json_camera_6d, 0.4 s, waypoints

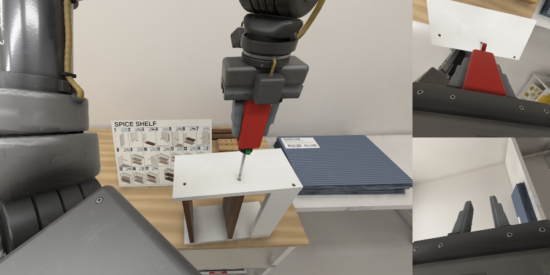R 604 481 28, 72 -46 51, 0 74 67, 32. L 81 -16 320, 1 75 67, 100 -4 3, 42. Base. Head 38 42. Camera 696, 0 -74 -67
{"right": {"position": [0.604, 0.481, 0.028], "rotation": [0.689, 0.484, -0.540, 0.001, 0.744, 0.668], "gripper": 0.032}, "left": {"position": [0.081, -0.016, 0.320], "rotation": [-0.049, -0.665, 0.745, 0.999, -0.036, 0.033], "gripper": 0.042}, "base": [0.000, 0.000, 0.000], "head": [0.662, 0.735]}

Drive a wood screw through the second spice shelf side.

{"right": {"position": [0.604, 0.481, 0.028], "rotation": [0.689, 0.484, -0.540, 0.001, 0.744, 0.668], "gripper": 0.032}, "left": {"position": [0.081, -0.012, 0.324], "rotation": [-0.049, -0.666, 0.745, 0.999, -0.036, 0.033], "gripper": 0.032}, "base": [0.000, 0.000, 0.000], "head": [0.661, 0.735]}
